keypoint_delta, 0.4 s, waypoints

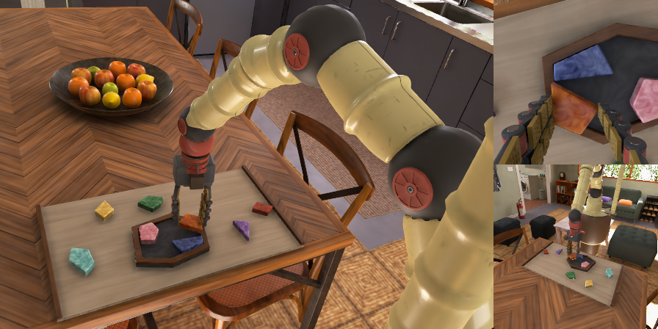R -41 768 817, 0 100 0, -96 0 -27, 54. Camera 842, 8 58 81, 99 -13 0

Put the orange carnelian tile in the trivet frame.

R500504502494499499505500502
